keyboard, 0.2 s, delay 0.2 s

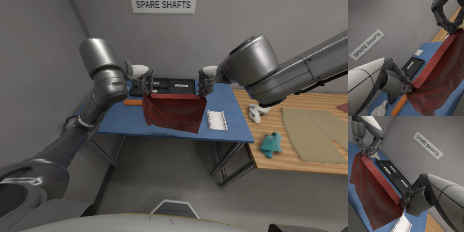R 117 291 382, 1 99 17, -26 -16 95, 0, tips 18 47 131, 26 52 135, 5 49 135, -12 51 131. L -113 305 418, 1 98 19, -42 17 -89, 0, tips 17 -42 135, 25 -55 136, 8 -54 135, -11 -52 132. Base. Head 5 48. Camera 630, 0 75 67, 100 0 0

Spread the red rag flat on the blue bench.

R> f7 w3 k1 L> f7
